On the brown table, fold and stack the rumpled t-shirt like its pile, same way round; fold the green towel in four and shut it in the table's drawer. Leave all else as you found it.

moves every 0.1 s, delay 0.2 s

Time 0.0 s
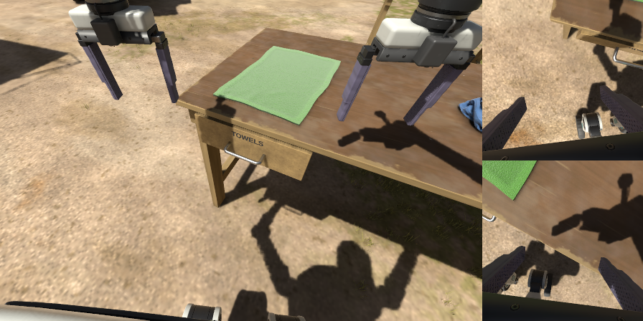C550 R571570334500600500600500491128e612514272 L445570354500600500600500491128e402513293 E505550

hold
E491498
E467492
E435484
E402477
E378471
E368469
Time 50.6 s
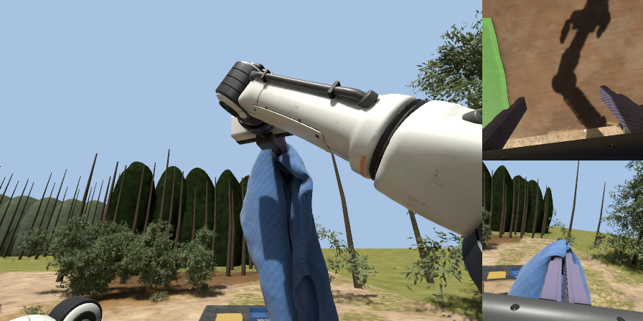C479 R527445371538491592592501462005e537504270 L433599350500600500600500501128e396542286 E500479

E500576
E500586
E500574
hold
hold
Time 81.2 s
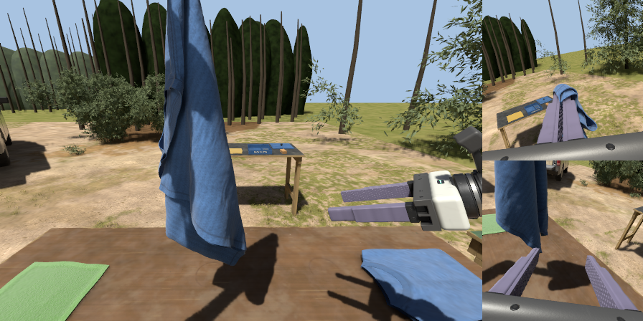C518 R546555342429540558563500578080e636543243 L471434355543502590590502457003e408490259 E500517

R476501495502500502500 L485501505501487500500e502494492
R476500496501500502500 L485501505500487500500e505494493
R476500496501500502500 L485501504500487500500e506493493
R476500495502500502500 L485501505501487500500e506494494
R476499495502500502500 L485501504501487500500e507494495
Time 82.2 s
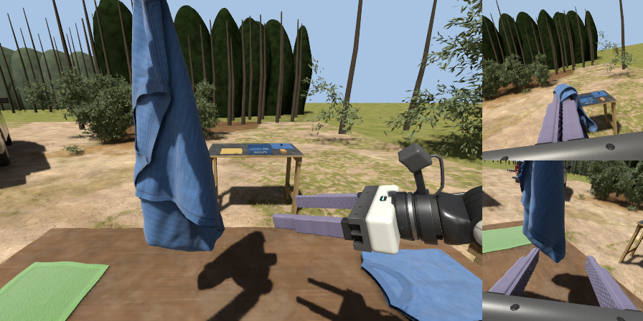C518 R521555337427531560563499577080e631539254 L455435360498500600600502502003e415484253 E500517

R476500495502500502500 L484501503501487500500
R476500495501500502500 L485501503501487500500
R476500496501500502500 L485501503501487500500
R476500496502500502500 L485501503501487500500
R476499495502500502500 L485501502501487500500
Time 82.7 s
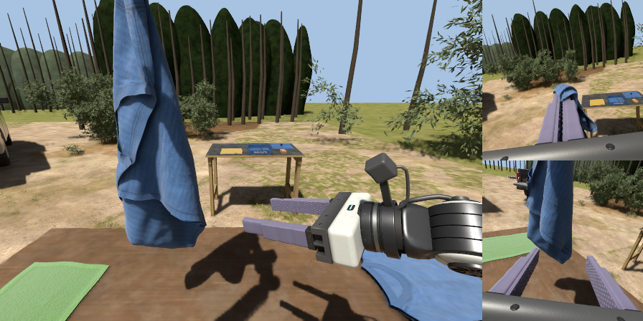C518 R507555335425527561563500577080e625542264 L446436362474498597597501526003e422482254 E500517

R476499495502500503500 L485501502501487500500
R476500495 L485501502500486500500
R477500495502500502500 L485501502500487500500e523500506
R477499495502500502500 L485501502501487500500
R476500495502500502500e481507519 L485500500501487500500
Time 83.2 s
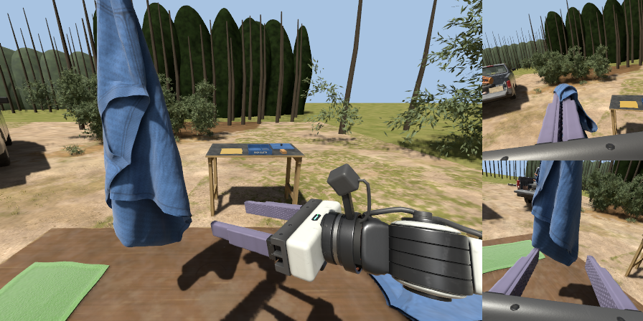C518 R492555332424522562563500577080e617547275 L437437363449498586586501551003e433481258 E500517

R476500496501500502500 L486501501501487500500
R481500497501500502500 L489502501501490500500
R487500497 L493501501501493501500
R494500498501499501500 L496499500500496501500
L499499499
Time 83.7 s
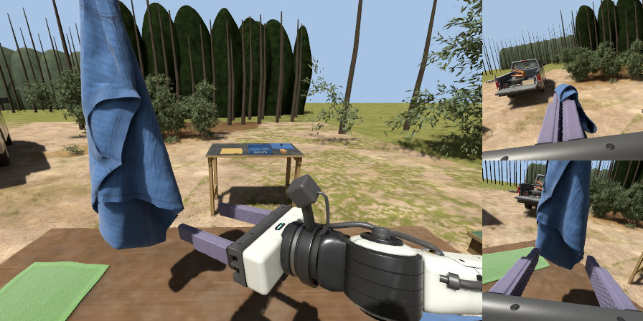C518 R482555330424518562563500577080e607551283 L431437364434497575575500566003e443484263 E500517

R500500500500500500500
hold
hold
hold
hold
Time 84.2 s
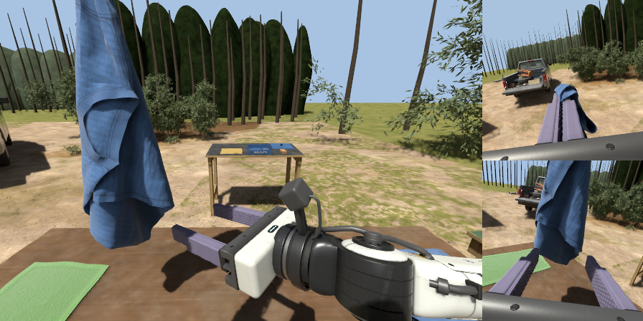C518 R481555330424517562563500578080e607552284 L430437363432497573573501568003e444485263 E500517

L501500500
L501500500
hold
hold
hold
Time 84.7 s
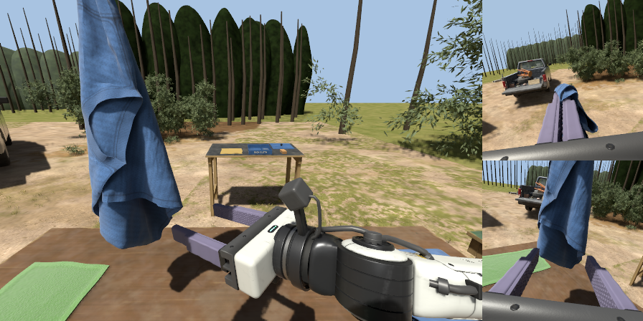C518 R481555329423517562563500578080e607552284 L431437364432497573573501568003e444485263 E500517

E510498
E535496
E565492
E586490
E587490
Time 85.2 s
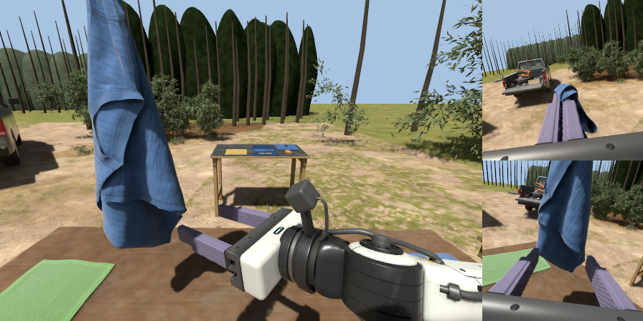C517 R489555331429517568569500572080e611552275 L442438369438497579579501562003e447485268 E505517

E565493
hold
hold
hold
hold
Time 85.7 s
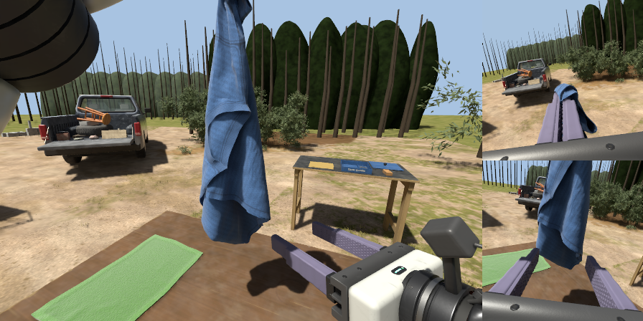C515 R527556328457517589590500543080e622553233 L496439381470497595595501530003e466486284 E525514

hold
hold
hold
hold
hold
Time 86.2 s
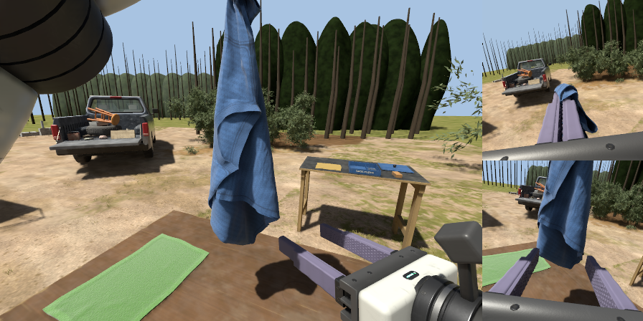C515 R528556328458517589591500543080e622553232 L498439381471497596596501529003e466486285 E526514

hold
hold
hold
hold
hold
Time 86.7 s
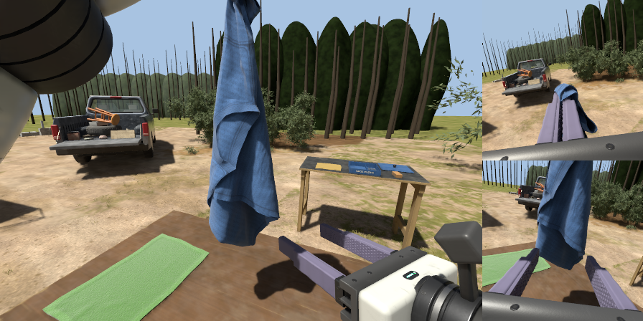C515 R528556328458517589591500543080e622553232 L498439381471497596596501529003e466486285 E526514

hold
hold
hold
hold
hold
